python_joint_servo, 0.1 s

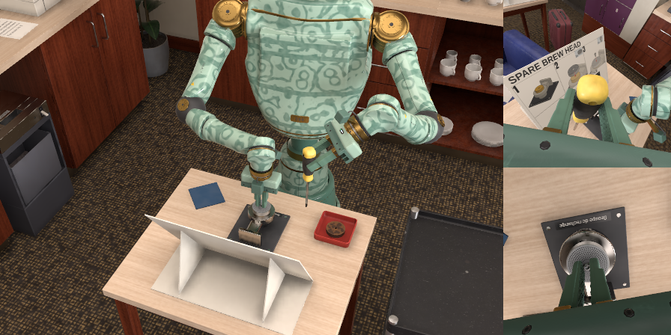R joints 51 19 -71 91 90 -116 110, 414 -70 96, -1 -1 -100, 12 99 -1, 9. L joints 55 28 -29 99 104 -92 8, 542 85 399, 34 -75 -56, -91 -42 1, 32. Torso joints 457. Base. Camera 1627 203 1342, -73 -18 -66, -22 97 -2
right.servo_j([0.896, 0.333, -1.235, 1.597, 1.575, -2.017, 1.919])
right.gripper.move(0.009)
left.servo_j([0.967, 0.483, -0.510, 1.723, 1.817, -1.610, 0.144])
left.gripper.move(0.032)
torso.move(0.457)
base.move(0.000, 0.000, 0.000)

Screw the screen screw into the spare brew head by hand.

right.servo_j([0.902, 0.334, -1.246, 1.597, 1.573, -2.008, 2.404])
right.gripper.move(0.007)
left.gripper.move(0.000)
